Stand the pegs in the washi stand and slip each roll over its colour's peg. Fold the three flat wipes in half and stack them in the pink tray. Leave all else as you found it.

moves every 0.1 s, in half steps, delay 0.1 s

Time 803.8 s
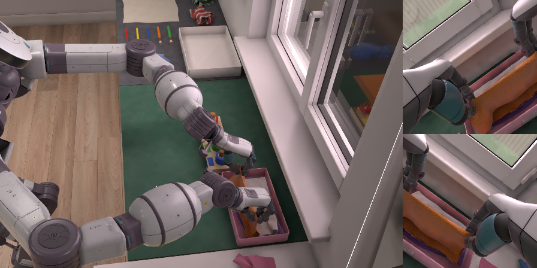C544 R550798467515599505595484527000t521552652i529571654m506569653e421740395 L541798515516599501401516495000t522452651i530432654m506431653e447753614

hold
hold
L500500500
hold
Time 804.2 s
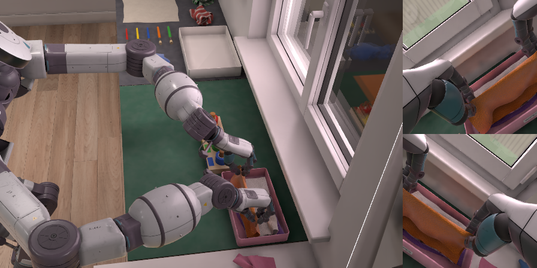C544 R550798466516599505595484527000t521552652i529571654m506569653e421740395 L541798515516599501402516495000t522452651i530432654m506431653e447753614

hold
hold
hold
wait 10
R504504501 L504504501
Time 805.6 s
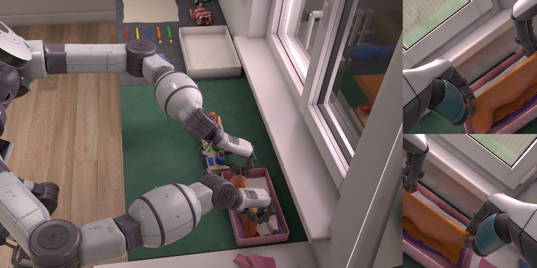C544 R550798466516599505595484527000t521552652i529571654m506569653e421740395 L541798515516599501402516495000t522452651i530432654m506431653e447753614

R508508500 L508508500
R510510501501500498500 L510512501501500498500
R512510502 L510512501
R510512503501500496500 L510510503499500498500
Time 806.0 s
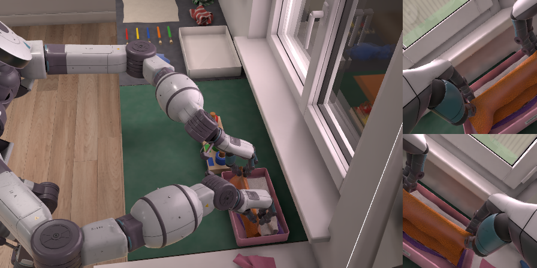C544 R552800467516599505595483527000t521552652i529571654m506569653e422741396 L543800515517598501402517495000t522452651i530432654m506431653e448755613

R510512503 L511510504499500496500
R510512501501500498500 L511512504
R512510502501500498500 L510512501
R512512502501500496500 L510512501501500498500e501500498
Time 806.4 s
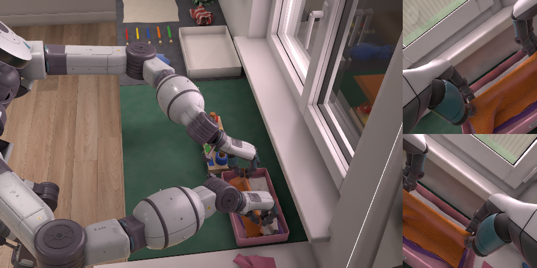C544 R555803467518598505594481527000t521552652i529571654m506569653e423742397 L546802515519598501402519495000t522452651i530432654m506431653e447756613

R510510503 L510510501499500496500e500502500
R508510500 L510510503e501502498
R508508500501500498500 L508510502e501504498
R506508500 L506506502501500498500
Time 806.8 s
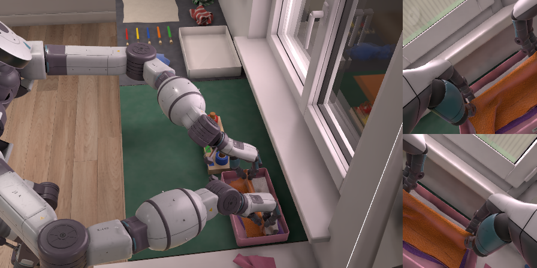C544 R557805467520598506594479527000t521552652i529571654m506569653e424744398 L548804516521598501402521495000t522452651i530432654m506431653e448756612

hold
hold
hold
hold
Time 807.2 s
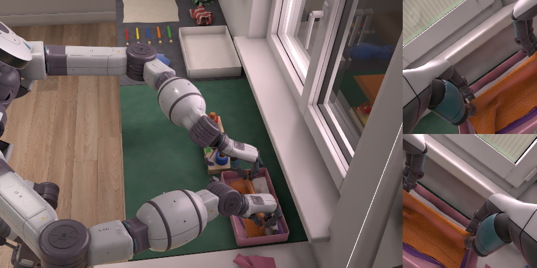C544 R557805467520598506594479527000t521552652i529571654m506569653e425744398 L548805516522598501403522495000t522452651i530432654m506431653e448757612

R500500500
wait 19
R506504502501500498500 L506504502
R512508502 L512508502501500498500
R514510502501500496500 L516510503
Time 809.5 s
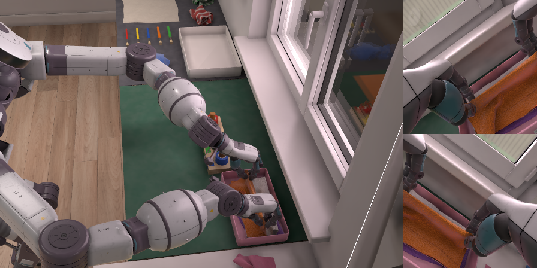C544 R558806468521598506594478527000t521552652i529571654m506569653e425745399 L549805516522598501403522495000t522452651i530432654m506431653e448757612

R516508503e508500509 L516510503499500496500
R516508503499500496500e511498512 L514508502
R516506503499500496500 L514508502499500496500
R516508503501500496500 L516506503
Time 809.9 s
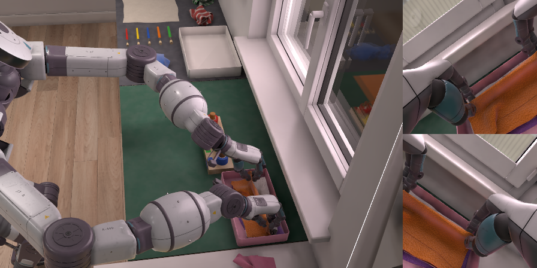C544 R561807468523597506593476527000t521552652i529571654m506569653e427745401 L552807517524597501403524495000t522452651i530432654m506431653e448758611

R516506501 L516508501501500498500
R516506503501500498500 L516506501501500498500
R515506505 L514506502
R510504503501500498500 L509502505501500498500
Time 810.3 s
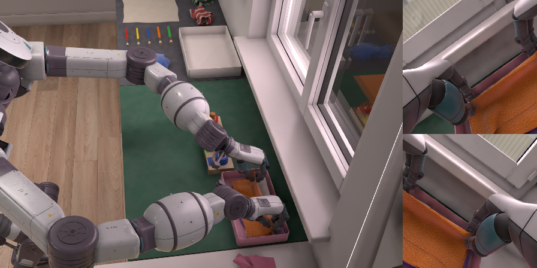C544 R565809469524597507593475527000t521552652i529571654m506569653e429746403 L556809517525597502403525495000t522452651i530432654m506431653e448759609

hold
hold
hold
hold
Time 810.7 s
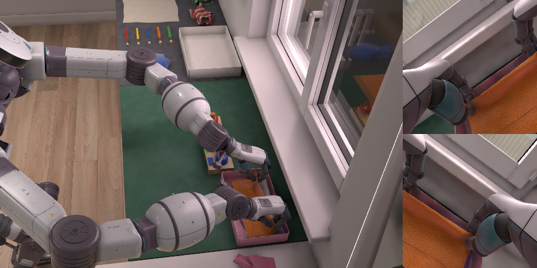C544 R566809469525597507593474526000t521552652i529571654m506569653e429747403 L557809517526597502404526495000t522452651i530432654m506431653e448759609

Rt501505498i500495499m500500499 Lt500495498i499504498m500500499
Rt500494500i500502500m500505500 Lt500504501i499496500m500495501
Rt500487502i501507501m500508501 Lt499510502i500491501m500491501
Rt500486502i501508501m500508502 Lt499511502i500490501m500492501
Rt500491501 Li500494501
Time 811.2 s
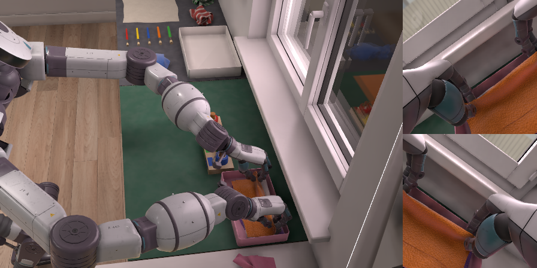C544 R566809469525597507593474526012t521543653i530575654m506575654e429747403 L557809517526597502404526495012t522458653i530426654m506425654e448759609

Rt500497500 Lt500503500
hold
hold
hold
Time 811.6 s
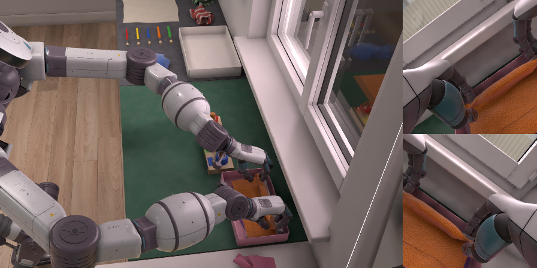C544 R566809469525597507593474526021t521538653i530579655m506578655e429747403 L557809517526597502404526495020t521462653i530422655m506422654e448759609

hold
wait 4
R502494501 L502494499
R504488499 L504488499
R506482500 L506482500
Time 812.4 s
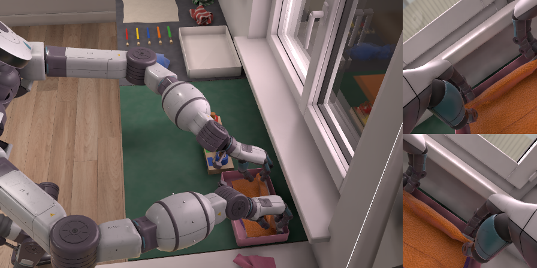C544 R566808469525597507593474526021t521538653i530579655m506578655e429746403 L557807517526597502404526495020t521462653i530422655m506422654e448759609

R504482501 L506482502
R504482501 L504480501
R502482501499500502500 L502480501499500502500
R502480501499500504500 L500480500e505482497
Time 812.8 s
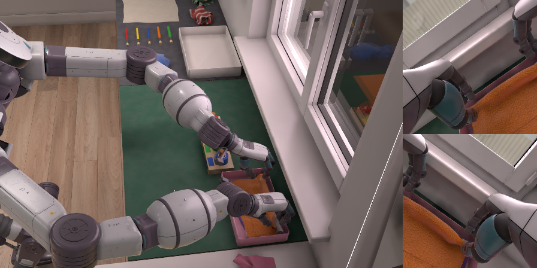C544 R567804469525597507593474527021t521538653i530579655m506578655e430745404 L558803517526597502403526495020t521462653i530422655m506422654e448757609

R500478500499500504500 L500482500499500504500
R500478500499500504500e501484502 L500482500
R500480500499500504500e501484502 L500480500501500504500
R500482500499500504500e505486506 L498480499501500504500
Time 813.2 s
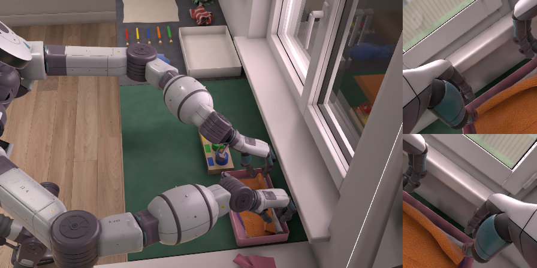C544 R567800469522597507594477527021t521538653i530579655m506578655e430742405 L558799517523597501403523495020t521462653i530422655m506422654e449754608

R498486499499500504500 L498484499499500504500
R500490500
L500500500
hold
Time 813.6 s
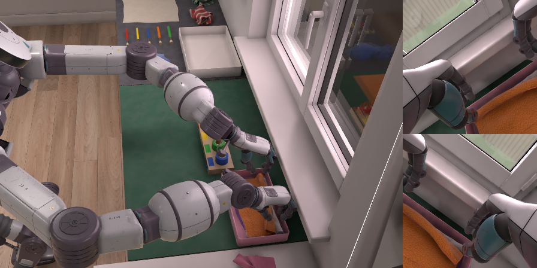C544 R566798469520598506594479527021t521538653i530579655m506578655e431741405 L557797517521598501402521495020t521462653i530422655m506422654e449752608

hold
R494500505i500499500m500499500 L491494501501500502500t500502500i500498500m500498500
R489502509499500502500t500501500 L483488507501500504500t500506500i500494500m500494500
R486504512499502504500 L478482512499500504500t500509500i500491500m500491500
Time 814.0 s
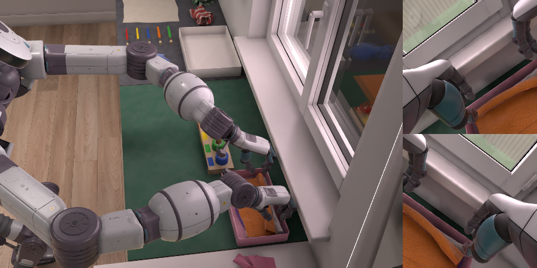C544 R565798470520598506594479527020t521538653i530578655m506578655e430741405 L556796518520598501402520495025t521465653i530419655m506419654e449752609

R483506516498502506500 L476482516498500506500t500510500i500490500m500490500
R481508519498502506500 L475482513500500508500t500511500i500490500m500490500
R482506518499502504500 L473482513t500511500i500489500m500490500
R483506516498502506500 L473480513500500506500m500493500
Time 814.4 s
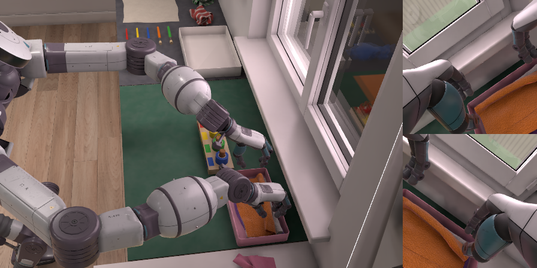C544 R562799473517599505595483525019t521539653i530578655m506578655e430740405 L550792521516599501402516494052t521478653i530406655m506406654e448750614

R480506517 L473478513500500508500m500496500
R481506519498500506500 L473480513500500508500e496484520
R482508518498502506500e503492503 L473484513500500506500e496482520
R485510521499502504500e505492506 L472486510501500504500
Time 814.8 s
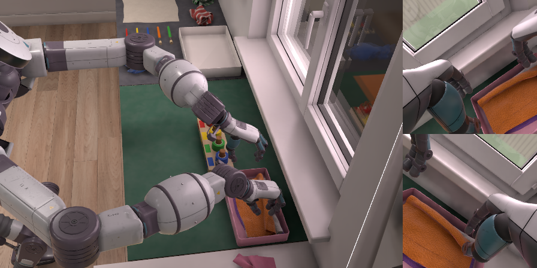C544 R557801477513599503596487525019t521539653i530578655m506578655e431740405 L544788524512599500401512494059t521482653i530402655m506402654e447747619

R490512520499502504500 L468486509501500504500
R490516520 L466488508
R492518520499502504500 L467490507499500504500
R492518519499502504500 L467490507
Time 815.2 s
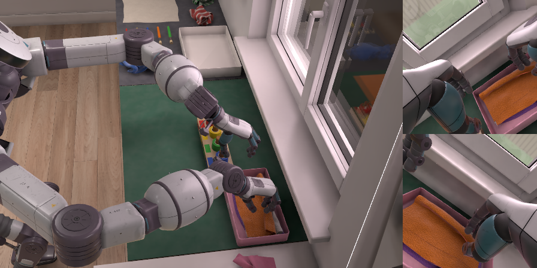C544 R555804481510599502597489523019t521539653i530578655m506578655e432740407 L537786525510600500401510494059t521482653i530402655m506402654e445746624

R492516519499502504500 L468490509501500504500
R490516518501502504500 L468490509
R492516520501502504500 L467488507
R492518520499502504500 L467488507501500504500e495488517
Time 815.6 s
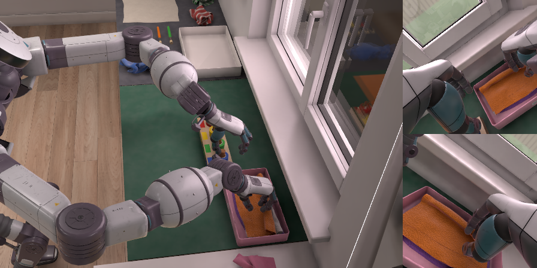C544 R553808485507600502597492522019t521539653i530578655m506578655e433741409 L529784527508600500401508494059t521482653i530402655m506402654e444746628

R492518520499502504500e507498511 L466488508e495486515
R495518517499504504500 L468490509e492492519
R499514518 L467490507499500504500e493494517
R505518516 L467490507
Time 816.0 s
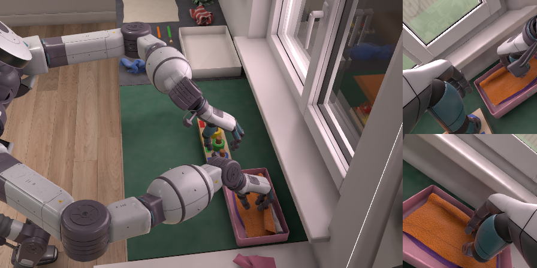C544 R552811489505600501598495520019t521539653i530578655m506578655e435741412 L522781529506600500400506494059t521482653i530402655m506402654e442744632

R514520510 L469490507
R513518506 L473492506501500502500
R507514504 L479494506501500504500
R502506501500500500500 L489496503
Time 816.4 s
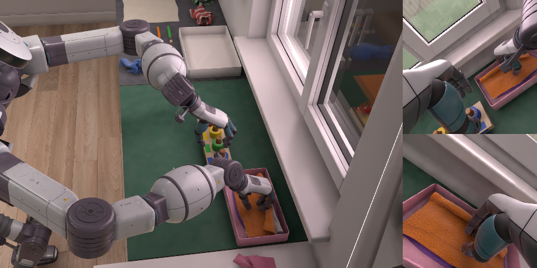C544 R554815491505600501598495520019t521539653i530578655m506578655e437743414 L516779530505600500400505494059t521482653i530402655m506402654e441743635

hold
R500500500
L500500500
hold
R498502499
R496502499
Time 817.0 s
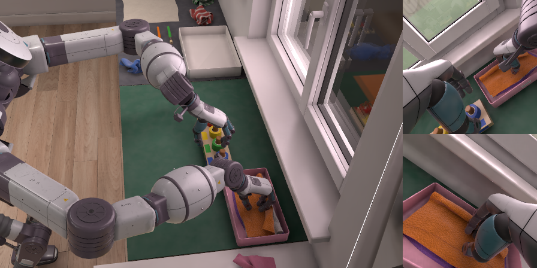C544 R554815491505600501598495520019t521539653i530578655m506578655e437743414 L515779530504600500400504494059t521482653i530402655m506402654e441743635

R494502498
R492500500
R492500500
R492500498
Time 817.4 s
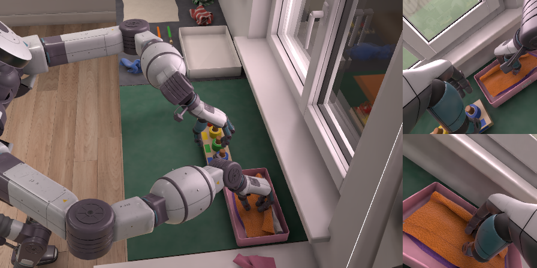C544 R553815491505600501598495520018t521539653i530578655m506578655e437743413 L515779530504600500400504494059t521482653i530402655m506402654e441743635

hold
hold
hold
R501494498501500498500t500502501i500497500m500497500
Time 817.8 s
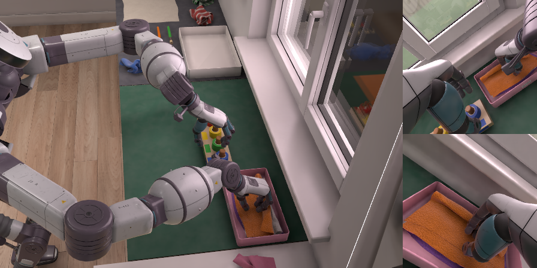C544 R552815491505600501598495520018t521539653i530578655m506578655e436743413 L515779530504600500400504494059t521482653i530402655m506402654e441743635

R499486496501500496500t500505499i499496499m500497499
R500480494502500494500t501512497i499491498m500495498
R500480494502500494500t500501500i500499500m500499500
R500486492500500494500t500496501m500501501
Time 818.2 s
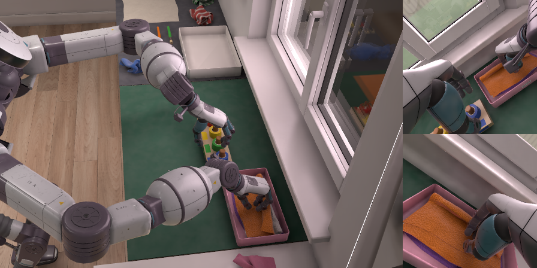C544 R552812489508600502598491520005t522547652i529571654m506573654e435743410 L515779530504600500400504494059t521482653i530402655m506402654e441743635

R502490486500500492500
R503494482502502492500
R504496480502502492500i500501500e486496483
R501498482502500492500
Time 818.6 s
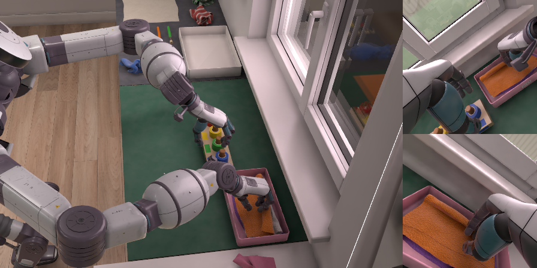C544 R553810486514599503597486519013t522541653i530574654m506575655e432743407 L515779530504600500400504494059t521482653i530402655m506402654e441743635

R502496480500500492500
R502498480500502492500
R504496480502502492500
R504498480502502492500
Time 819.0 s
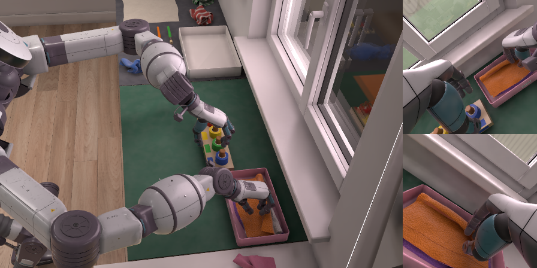C544 R554809482520598504596480518014t522541653i530575654m506575655e429743404 L515779530504600500400504494059t521482653i530402655m506402654e441743635

R504498480502502492500
R501498482500500492500
R502496480500500492500
R502498480502502492500
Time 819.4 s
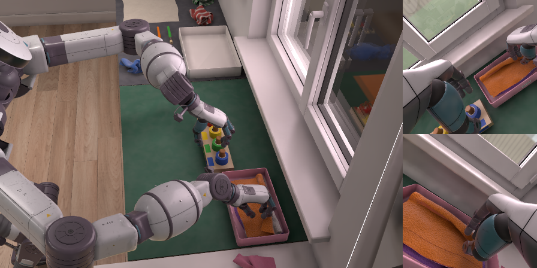C544 R554809478526597504595474517014t522541653i530575654m506575655e427745400 L515779530504600500400504494059t521482653i530402655m506402654e441743635

R504498480502502492500
R505502483502500492500
R505508485500500494500
R504514489499500496500
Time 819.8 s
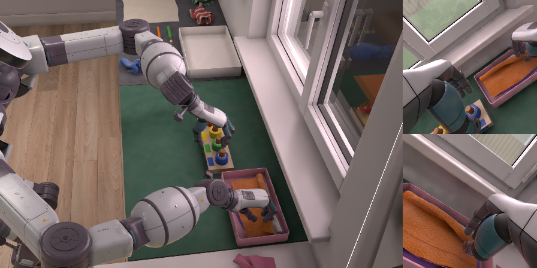C544 R556809474531595505594469516014t522541653i530575654m506575655e424747398 L515779530504600500400504494059t521482653i530402655m506402654e441743635

R502516492501500496500e497506497
R502520492501500496500e497508497
R505518491501500496500e497510497
R510514495
